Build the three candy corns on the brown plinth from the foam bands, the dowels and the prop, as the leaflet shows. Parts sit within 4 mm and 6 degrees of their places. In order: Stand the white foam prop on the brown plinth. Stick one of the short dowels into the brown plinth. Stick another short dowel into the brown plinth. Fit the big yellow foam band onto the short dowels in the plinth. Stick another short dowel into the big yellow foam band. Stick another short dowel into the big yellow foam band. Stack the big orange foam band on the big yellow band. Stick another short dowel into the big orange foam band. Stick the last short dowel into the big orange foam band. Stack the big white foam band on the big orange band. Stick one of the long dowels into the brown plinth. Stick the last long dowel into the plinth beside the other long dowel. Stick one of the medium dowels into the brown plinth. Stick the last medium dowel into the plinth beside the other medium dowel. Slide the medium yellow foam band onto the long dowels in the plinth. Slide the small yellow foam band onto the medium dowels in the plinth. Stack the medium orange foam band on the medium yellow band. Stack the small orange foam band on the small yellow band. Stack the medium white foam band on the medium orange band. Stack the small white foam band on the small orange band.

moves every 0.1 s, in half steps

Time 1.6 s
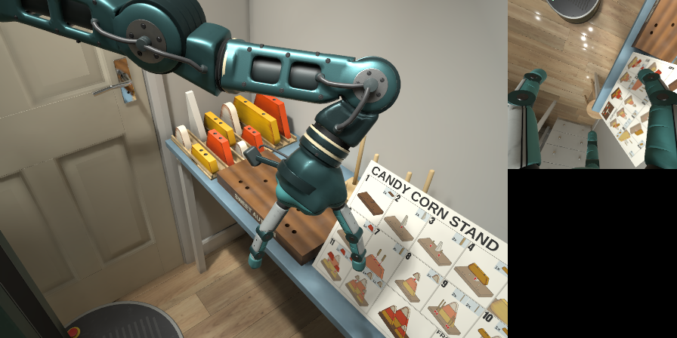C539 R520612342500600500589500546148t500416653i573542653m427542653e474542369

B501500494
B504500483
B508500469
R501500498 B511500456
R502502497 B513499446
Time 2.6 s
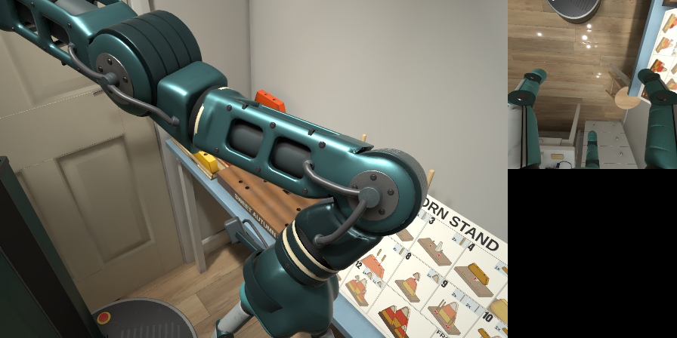C539 R510612299500600500599500514148t500416653i573542653m427542653e475542340

B518499429
B516499434
B514499442
B512499451
B509499463
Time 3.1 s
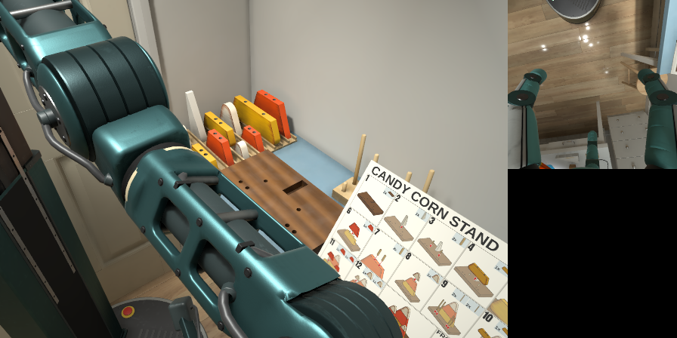C539 R494612273500600500599500490148t500416653i573542653m427542653e470541321

R500498502 B506500475
B503500489
R502498504 B503500502
B506500514
B512500527
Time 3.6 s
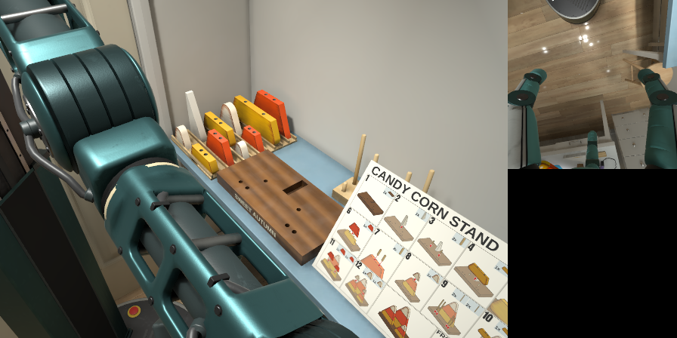C539 R493612270500600500599500487148t500416653i573542653m427542653e470542319

R506502502 B518500540
B523501551
B528501560
R506500503 B531502566
B533502572
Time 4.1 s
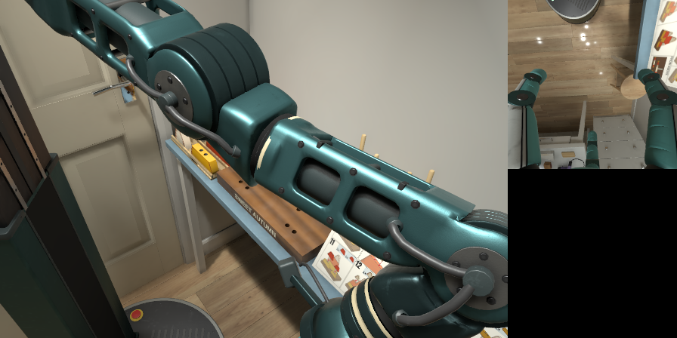C539 R528612290500600500600500506148t500416653i573542653m427542653e496542334

R501498504 B535502576
B535502576
B535502576
B534502574
B531502568
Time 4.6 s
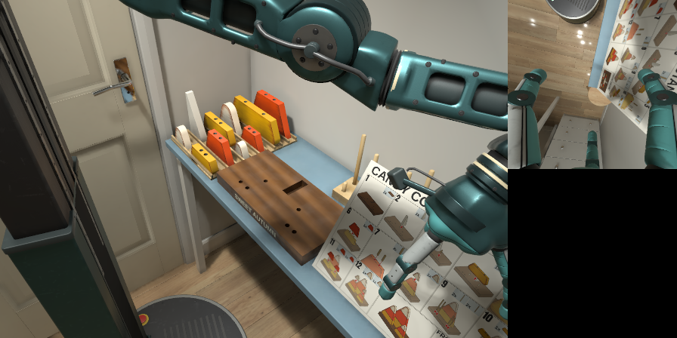C539 R569612331500600500594500534148t500416653i573542653m427542653e526542363

B528502562
B524502552
R495498496 B520501541
B514501529
B508501517
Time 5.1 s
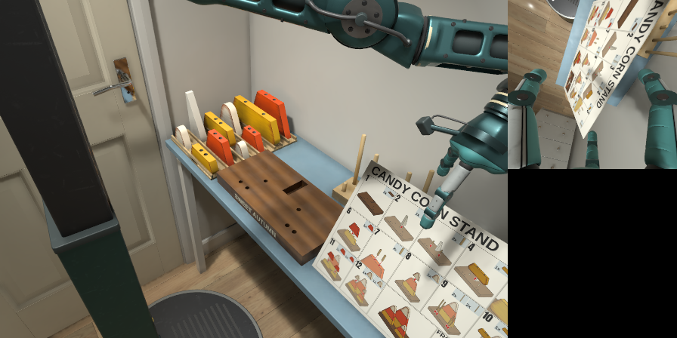C539 R588612361500600500587500550148t500416653i573542653m427542653e540542386

R497498494
hold
hold
hold
hold
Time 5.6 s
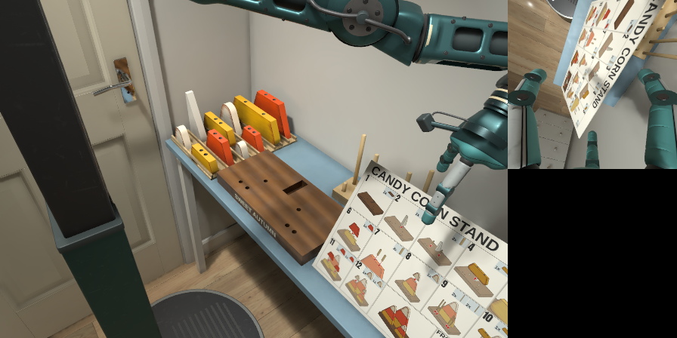C539 R589612364500600500586500552148t500416653i573542653m427542653e541542387

hold
hold
R499500499
hold
hold
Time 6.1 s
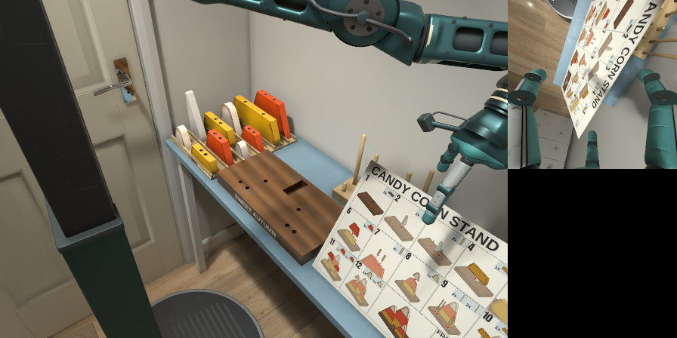C539 R589612364500600500586500552148t500416653i573542653m427542653e541542387

R508488518506492500500t500501500i499499500m501499500 B500500500
R517480537511484500500t500507502i491495503m509495503
R523488564518472498500t500502500i499499500m501499500e504504522
R522500585525462496500t500505501i493496502m507496502
R517512597531458496500t500518503i477487504m523487504
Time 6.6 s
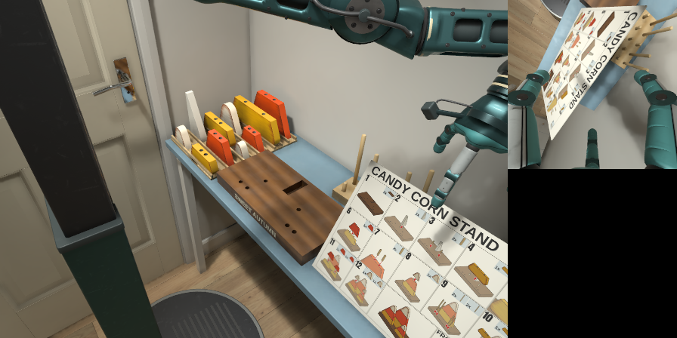C539 R593610377500599514573491567142t500420653i568539654m432539654e541543392

R510520599531458496500t500502499i499500498m501500498
R501526599531460496500t500499498i504502497m496502497
R497528598531460496500t500496499i505503498m495503498
R490530597529462494500t500516501i480489501m520489501
R484532594528464493500t500503499i499499499m501499499
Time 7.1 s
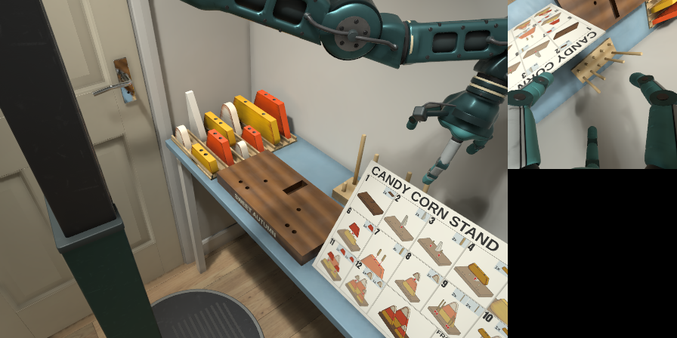C539 R593616405493591540543466584120t500430654i558534655m442534655e539554401

R476536594527464495500t500501498i502501498m498501498
R471536593525466496500t500503499i501501499m499501499
R466536591525468496500t500499500i502501499m498501499
R461534587525470496500t500503500i498499499m502499499
R455534584522472496500t500506500i495497500m505497500
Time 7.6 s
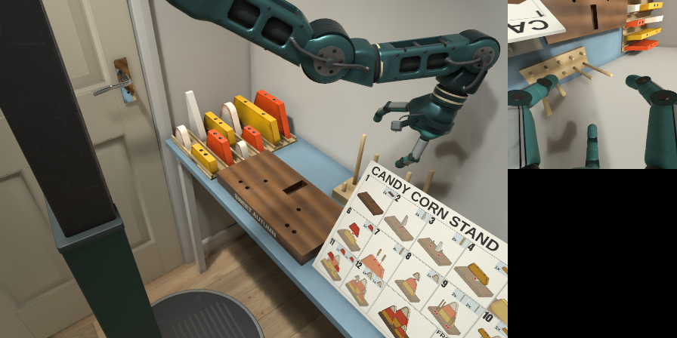C539 R584626431481580557513444582116t500433653i557533653m443533653e532567409

R451534583520474496500t500517500i482490500m518490500
R447534582520476496500t500503500i499499500m501499500
R444534582520478496500t500503499i494496499m506496499
R440532578517480496500t500513498i482490496m518490496
R437530575515480498500t500499499i500500499m500500499
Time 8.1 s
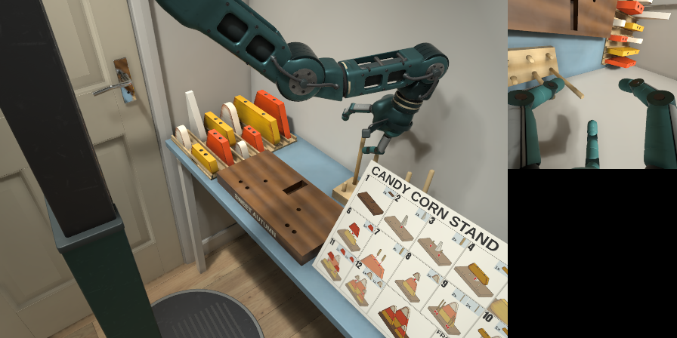C539 R569635454470570565493431572085t500446652i543525652m457525652e520581417

R432528574514482497500t500499500i502501500m498501500
R431526572513484498500t500499500i506503501m494503501
R428524570511486500500t500501500i503502500m497502500
R425522567510488498500t500502500i499500500m501500500
R424522566508490497500t500502500i496498500m504498500
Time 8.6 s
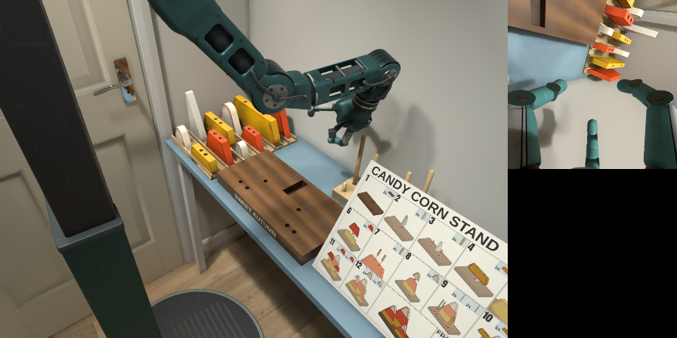C539 R549642474461563567482424562087t500447652i545526652m455526652e506591423

R422520564507492498500t500509500i488493499m512493499
R419518561507494501500t500504500i498499500m502499500
R418516560506494500500t500512499i487493498m513493498
R416514559t500501500i502501500m498501500
R416512559501498501500t500501500i500500501m500500501
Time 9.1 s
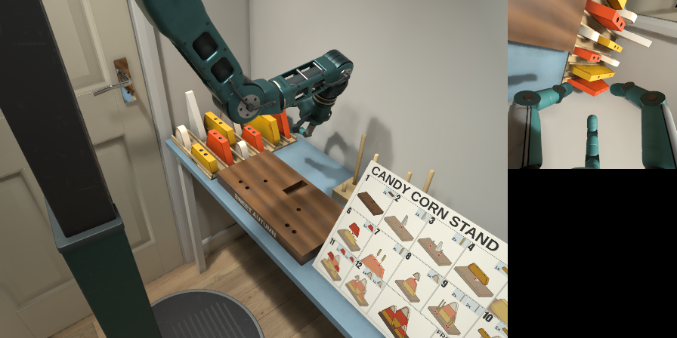C539 R527646491458561567477421557063t500458652i534520651m466520651e491598426

R412510558t500500501
R412506555t500503500i498499500m502499500
R412504555499502501500t500504500i495497499m505497499
R410502553497504503500t500513497i482490495m518490495
R410500551496504502500t500504500i497498500m503498500
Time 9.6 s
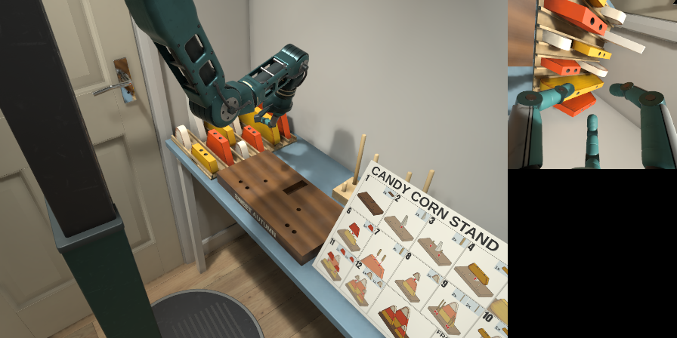C539 R502648506458561567479421558056t500462652i531518651m469518651e479602428

R410498551494506503500t500509499i490494498m510494498
R409496549492508503500t500499501i504502502m496502502
R409492549492508503500t500505499i494497499m506497499
R407490548490510505500t500497501i505503502m495503502
R407488548487512505500
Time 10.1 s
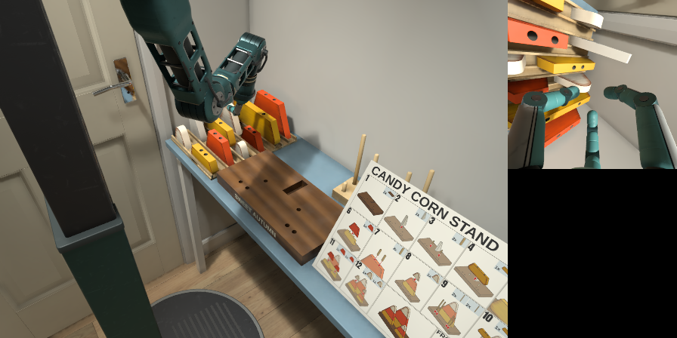C539 R479647519461565565484425564043t500468651i525515651m475515651e471602433

R407484545485514505500
R407480545485514505500
R411480543485516505500
R420482540482516505500
R438488530483514504500
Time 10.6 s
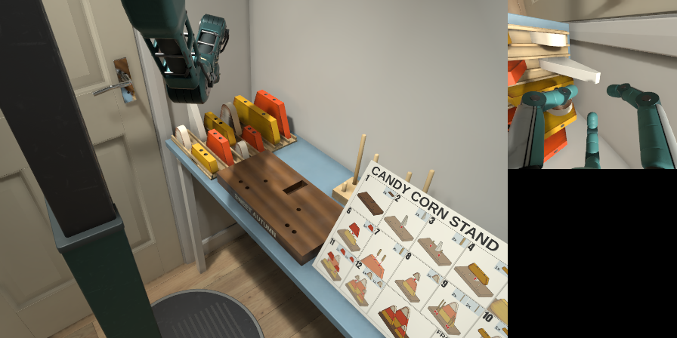C539 R452642532468574560498437577053t500465652i530517653m470517653e464597446

R457494520489510503500
R481500509
R496500502499502501500
hold
hold
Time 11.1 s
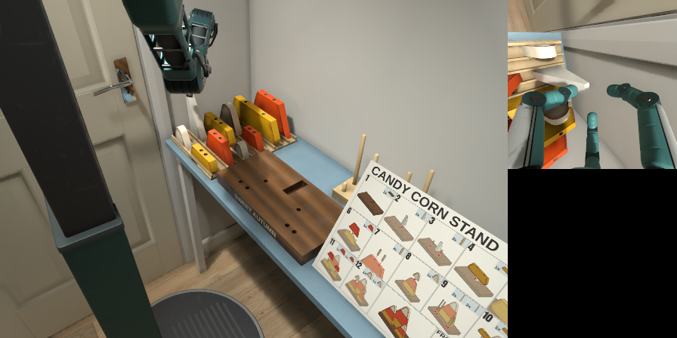C539 R447642534470576557504441581053t500465652i530517653m470517653e461595450

hold
hold
hold
R497520494501500499500
R494540489
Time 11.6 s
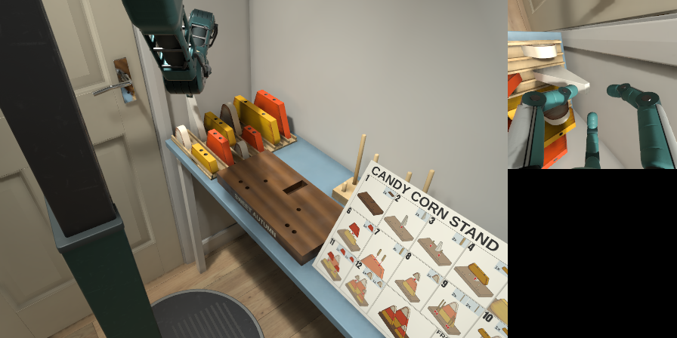C539 R446643534470576557503441581053t500465652i530517653m470517653e461595450

R495552490501500499500
R497556497
R500562500
R501562501
R503560500
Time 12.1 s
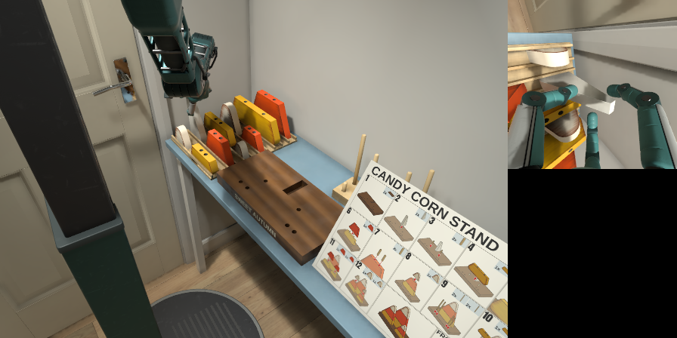C539 R446658533471576558503440580053t500465652i530517653m470517653e461596449

R501558499
R500546500
R500532500t500502500i498499500m502499500
R501516501i496498499m504498499
R503504503t500507498i491495497m509495497
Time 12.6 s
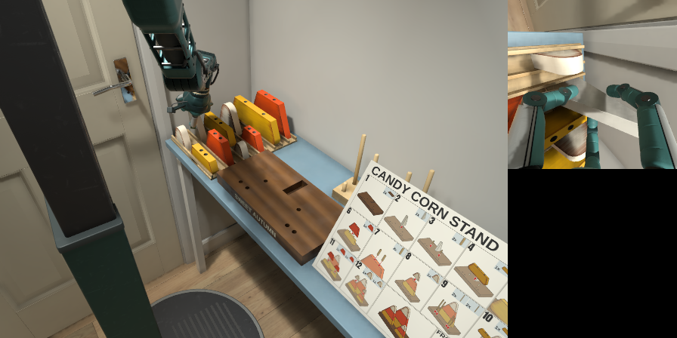C539 R446670533471576558503440580050t500467652i529517652m471517652e461594452

Rt500501500i498499500m502499500
Rt500505498i494496498m506496498
Rt500500501i501500501m499500501
Rt500506501i496498501m504498501
Rt500509502i503502502m497502502
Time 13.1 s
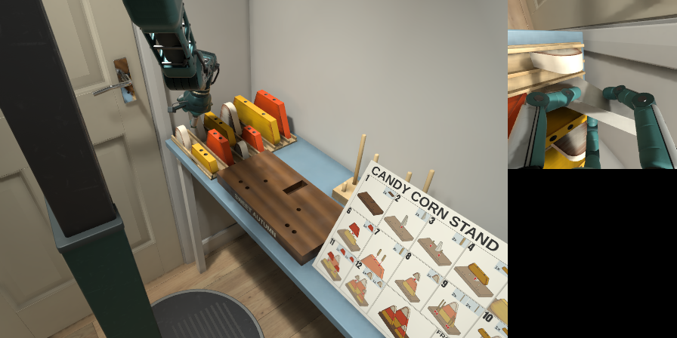C539 R446670533471576558503440580039t500472652i524514652m476514652e461594452

Rt500501500i498499500m502499500
Rt500503497i492495496m509495496
Rt500506495i485491493m516491493
R501498499t500509495
R501486499t500507497m515492493
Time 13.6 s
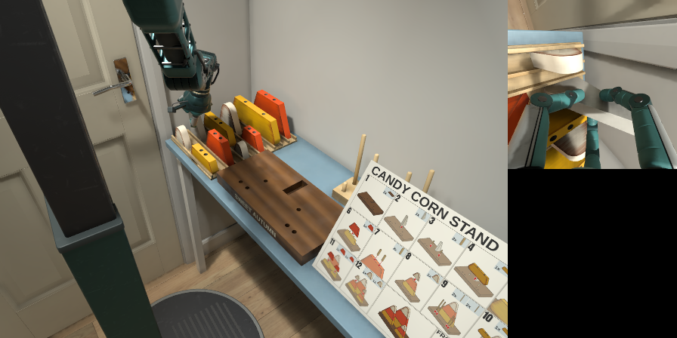C539 R446670533471576558503440580029t500478650i518510650m478513652e461594452

R500474500i490494495
R500472500
R500476500
R500488500
R500496500
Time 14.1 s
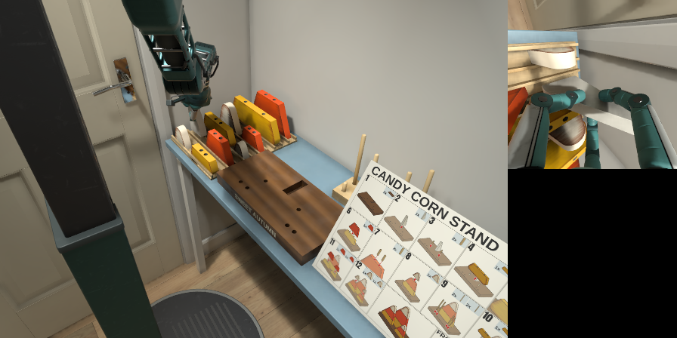C539 R446664533471576558503440580028t500479649i517510650m477513652e461595450

hold
hold
R503476500501498501500
R508450497501494501500
R529434489506484503500
R552430482511470502500
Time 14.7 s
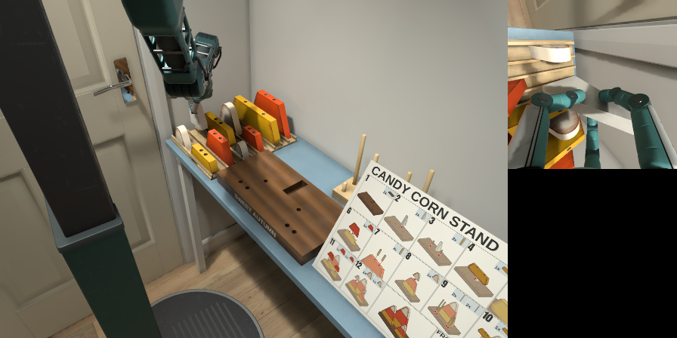C539 R448657533468575557500439580028t500479649i517510650m477513652e463596447

R575448468511460502500
R589470459510454501500
R594486454506452500500
R593496449503452497500
R590504444501454496500
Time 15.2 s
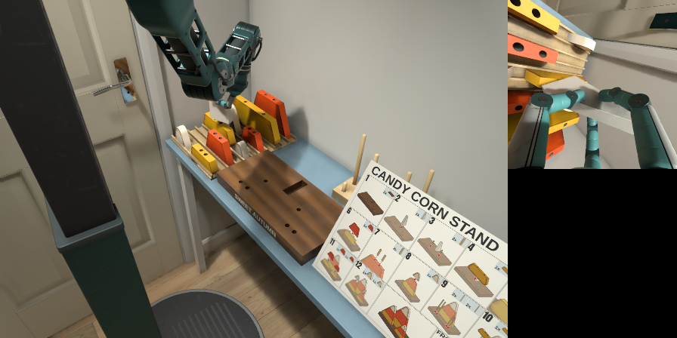C539 R472647521444570544468433567028t500479649i517510650m478513652e475596446

R585508440498456496500
R582510437497458494500
R582512434495458493500
R579512432494460495500
R576512429493460493500
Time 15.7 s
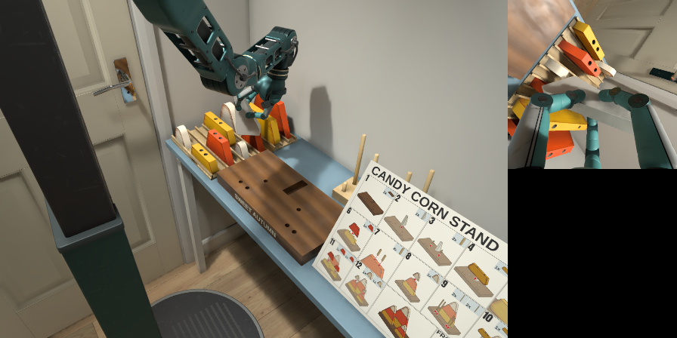C539 R495650502435574517442436551028t500479649i517510650m478513652e486592446

R572512428493462493500
R569512425490462493500
R566514422490462493500
R562514418490462493500
R559514415488464492500
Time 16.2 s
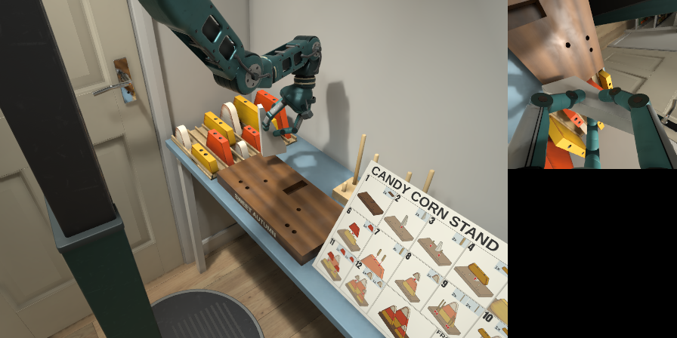C539 R514653480438577488424444531028t500479649i517510650m478513652e493591444

R554514414488464492500
R549514414488464495500
R540514418488468495500
R528514437490476496500
R517514458493484496500
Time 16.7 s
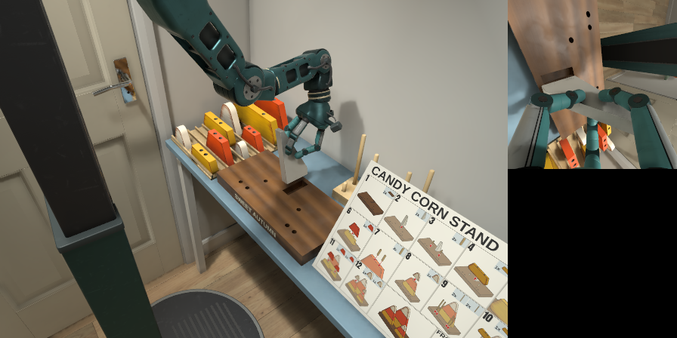C539 R526657459448578464415450514028t500479649i517510650m478513652e493594437

R508508480497492497500
hold
hold
hold
hold
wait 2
